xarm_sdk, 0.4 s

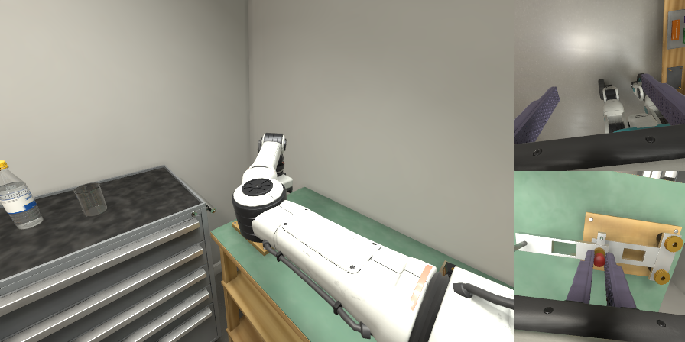R 563 -474 111, 0 0 -100, 100 -1 0, 17. L 409 163 319, 0 0 -100, 0 -100 0, 128. Base. Head -40 25. Camera 141 -59 559, 70 -58 -42, -64 -77 0
right.set_servo_cartesian([562.8, -473.8, 111.5, 179.8, 0.1, 89.2])
right.set_gripper_position(111)
left.set_servo_cartesian([409.2, 163.4, 318.8, 180.0, 0.0, 0.1])
left.set_gripper_position(850)
base.move(0.0, 0.0, 0.0)
head.move(-39.9, 25.1)

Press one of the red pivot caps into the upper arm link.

right.set_servo_cartesian([563.1, -473.6, 108.5, 179.9, 0.1, 89.1])
right.set_gripper_position(0)
left.set_servo_cartesian([409.3, 163.3, 318.7, 180.0, 0.0, 0.1])
base.move(0.1, 0.0, 0.0)
